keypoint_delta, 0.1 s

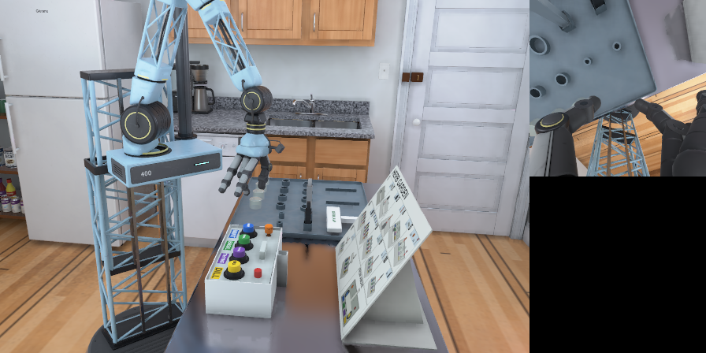R -29 495 1403, -2 100 -4, -57 -5 -82, 58, tips 0 -41 176, 30 125 156, 0 39 178, -30 124 157. Camera 1538, 0 31 95, 100 -1 0

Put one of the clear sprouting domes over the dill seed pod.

R500516552505500504498500498i500500500m500500500r500500500
